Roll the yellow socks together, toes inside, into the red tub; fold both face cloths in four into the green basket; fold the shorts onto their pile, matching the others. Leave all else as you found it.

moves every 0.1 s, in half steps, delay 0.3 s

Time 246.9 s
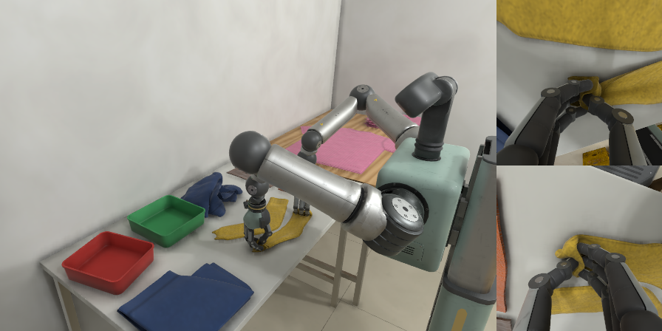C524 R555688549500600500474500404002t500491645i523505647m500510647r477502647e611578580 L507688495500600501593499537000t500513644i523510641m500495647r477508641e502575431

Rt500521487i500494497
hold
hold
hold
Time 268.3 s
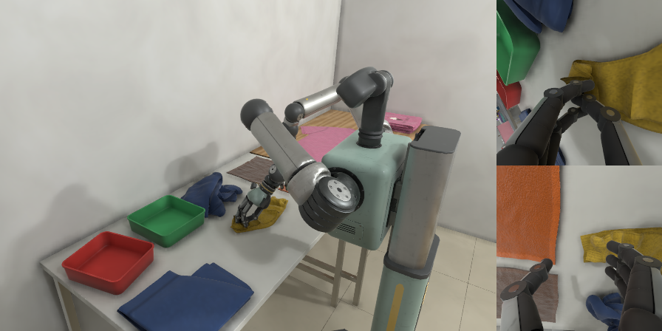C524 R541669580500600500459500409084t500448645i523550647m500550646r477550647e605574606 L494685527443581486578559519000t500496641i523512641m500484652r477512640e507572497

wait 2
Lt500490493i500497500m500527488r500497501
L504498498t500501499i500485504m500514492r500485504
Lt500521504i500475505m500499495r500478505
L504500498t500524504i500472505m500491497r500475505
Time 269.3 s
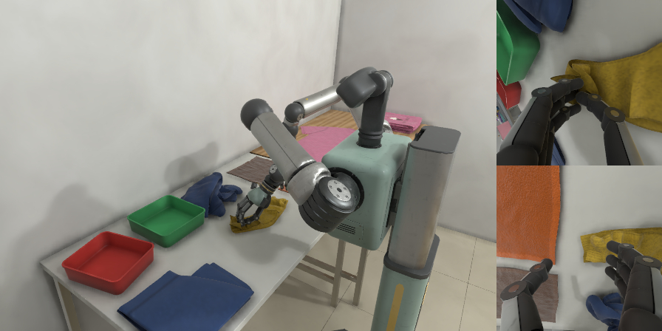C524 R541669580500600500459500409084t500448645i523550647m500550646r477550647e605574606 L495685527443581486578559519013t500512646i523489645m500482648r477490645e507572497

Lt500494498i500493501m500495501r500492501
Lt500502498i500489500m500491500r500489500
Lt500506499m500491500r500491500
Lt500507500
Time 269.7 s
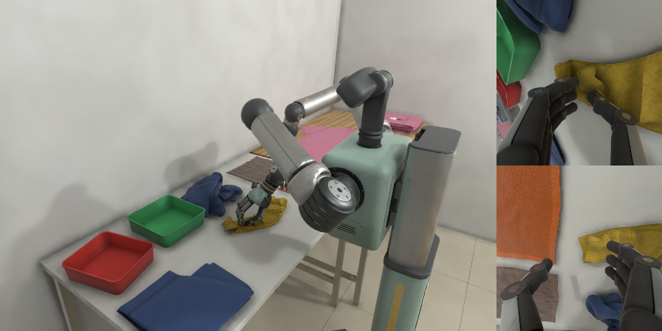C524 R541669580500600500459500409084t500448645i523550647m500550646r477550647e605574606 L495684527443581486578559519011t500517646i523489647m500489647r477490647e507572497

L500500496t500506500m500497500
Lt500506500
hold
Lt500505501
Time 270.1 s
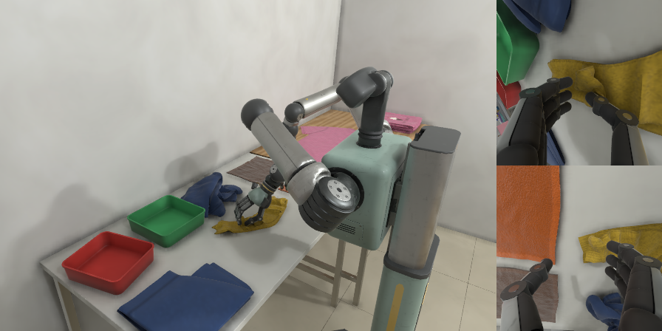C524 R541669580500600500459500409084t500448645i523550647m500550646r477550647e605574606 L495684527443581486578559519023t500520644i523480647m500479647r477480647e507572497

hold
Lt500505502
L501492497502500495500
L505478497504500489500t500505503
L504468498504500482500
L496466497505500475500t500501501
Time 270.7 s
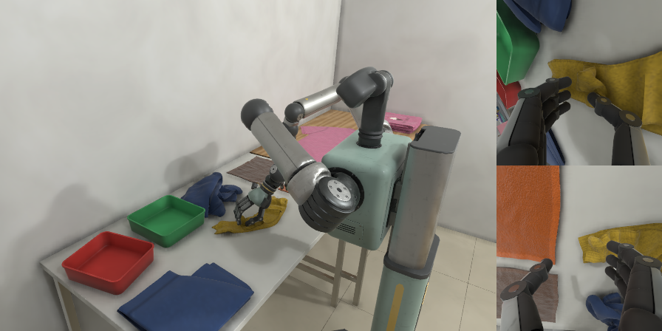C524 R541669580500600500459500409084t500448645i523550647m500550646r477550647e605574606 L495684527443581486579559519026t500522643i523479647m500479647r477479647e506571496

L489470496507500470500t500497500
L482480496509500469500t500496499e442482429
L479484495509500469500e442490426
L479486495507500470500
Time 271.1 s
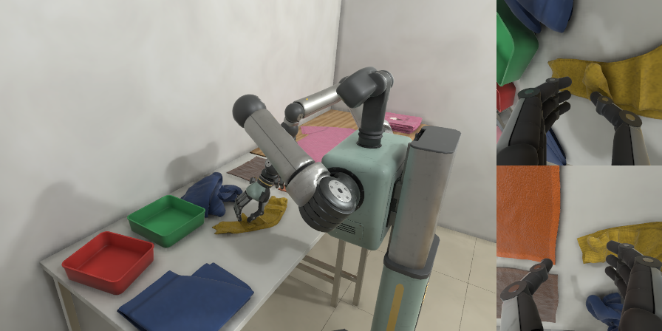C524 R541669580500600500459500409084t500448645i523550647m500550646r477550647e605574606 L496679527454588488586547521030t500527646i523479647m500479647r477479647e499567488

L479486495509500469500
L478486496509500469500
L479488495506500468500
L481492494507500470500
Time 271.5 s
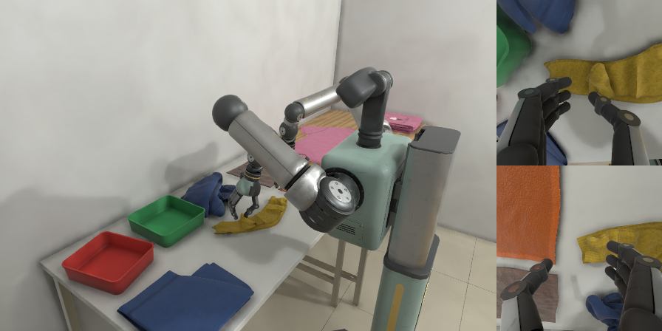C524 R541669580500600500459500409084t500448645i523550647m500550646r477550647e605574606 L491675526479598494595522523027t500523645i523479647m500479647r477479647e484565469

L484496495509500469500
L487502496507500470500
L488506495507500470500
L488508495509500469500
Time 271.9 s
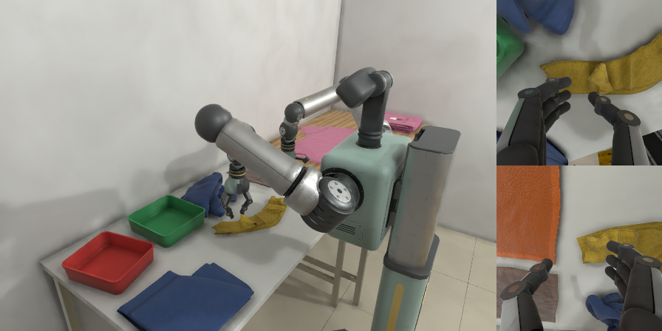C524 R541669580500600500459500409084t500448645i523550647m500550646r477550647e605574606 L487673526502600500597498524027t500523645i523479647m500479647r477479647e476569456

L488508495507500470500
L491506496506500472500
L495506498506500477500
L495504498505500484500
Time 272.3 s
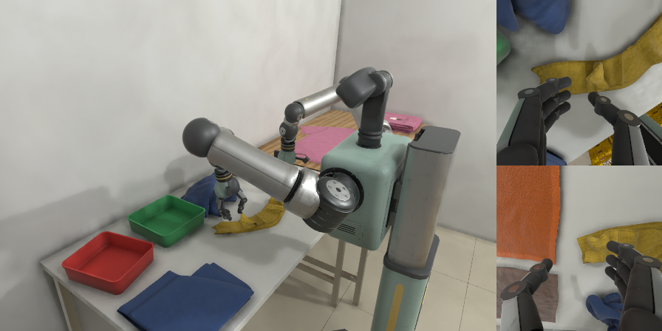C524 R541669580500600500459500409084t500448645i523550647m500550646r477550647e605574606 L485675525523597505594476523027t500523645i523479647m500479647r477479647e471574450

L496502497502500490500
hold
hold
L504498498
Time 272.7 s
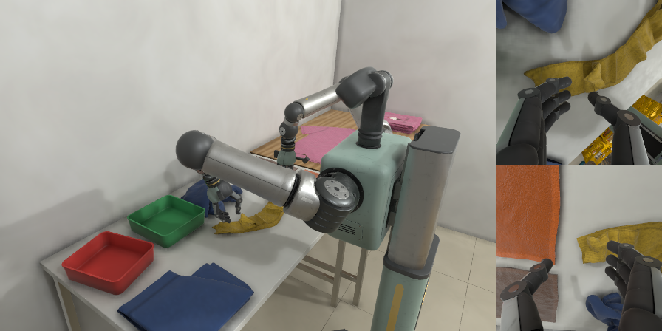C524 R541669580500600500459500409084t500448645i523550647m500550646r477550647e605574606 L483676525540591509589459522027t500523645i523479647m500479647r477479647e468580447

hold
R499500498t500504500i500497500m500496500r500497500 Lt500496500i500503500m500504500r500504500
R498502496t500508500i500494500m500493500r500494500 L506498499500500504500t500495500i500505500m500505500r500505500
R496504496t500511500i500490500m500489500r500490500 L509500500499500507500t500495500m500505500r500505500
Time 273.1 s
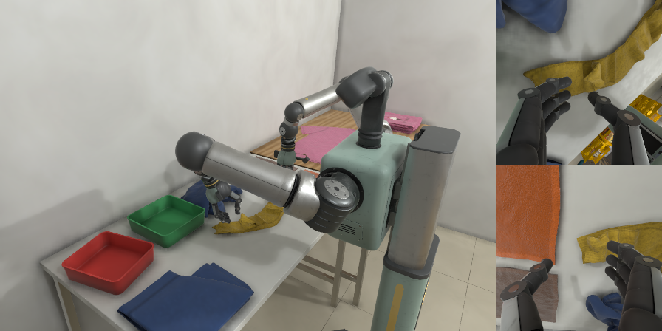C524 R541669580500600500459500409084t500448645i523550647m500550646r477550647e605574606 L483676525541591509588458522027t500523645i523479647m500479647r477479647e468581447

R495508494t500510500i500489500m500488500r500489500 L512500501497498508500t500495500i500505500m500505500r500506500
R492508493t500508500i500488500m500488500r500488500 L513500500498498510500t500495500i500505500m500505500r500505500
R492508493498500501500i500488500m500488500r500488500 L515500499498500510500t500498500i500501500m500501500r500502500
R492510493t500507500i500488500m500488500r500488500 L513498500498500510500t500491496i500505498m500505498r500505498
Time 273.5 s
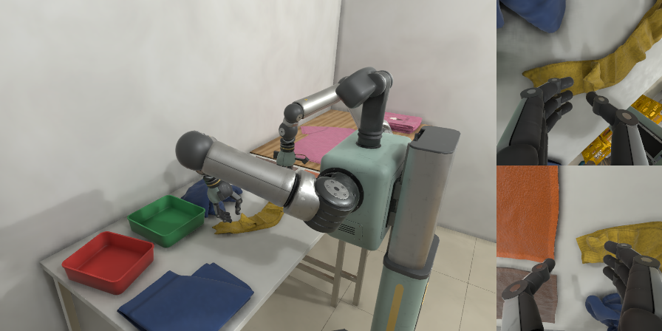C524 R540670579500600500459500409073t500454645i523545647m500544646r477545647e604574606 L484676525539592509589460522019t500519645i523483647m500483647r477483647e468580447

R492510493t500509500i500488500m500488500r500488500 L513498500498500510500t500498500i500502500m500502500r500501500
R492508493t500511500i500488500m500488500r500488500 L513500498498498510500t500494498i500503499m500503499r500503499
R492508493t500512500i500488500m500488500r500488500 L514500497496498511500t500492497i500504499m500505499r500505499
R493510495t500512500i500488500m500488500r500488500 L513500500496500511500t500502501i500499500m500499500r500499500
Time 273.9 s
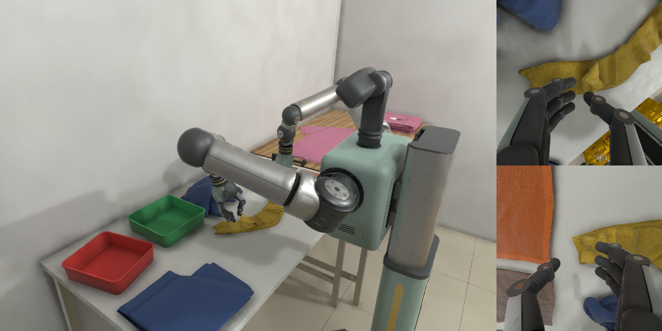C524 R538672578500600499459500409049t500462645i523530647m500529647r477529647e601575606 L487676526531595508592468523008t500513644i523488646m500488646r477489646e469578449

R495510494t500512500i500494500m500495500r500494500 L514500502498500510500t500503502i500499501
R495510494499500503500t500512500i500494499m500495500r500494499 L513500500497498508500m500497501
R493510495t500506500i500498499m500499500r500498499 L513500500498500510500i500499501
R496510496t500505498i500494498m500495498r500494498 L513500500498500510500
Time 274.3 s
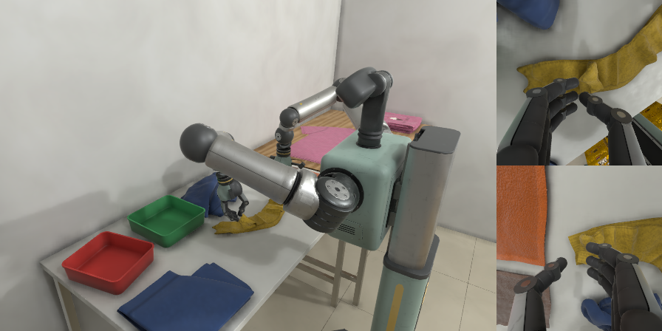C524 R536674577500600499459500409026t500473645i523518647m500517647r477517647e599576606 L489677526524597506594475524000t500509642i523490645m500491645r477491646e470576451

R496512496t500501500i500499500m500499500r500499500 L513498500498498510500
R496512496t500504500i500499500m500499500r500499500 L513500500498500510500
R497512495 L513500500498500510500
R498512496t500501500 L513500500496498511500
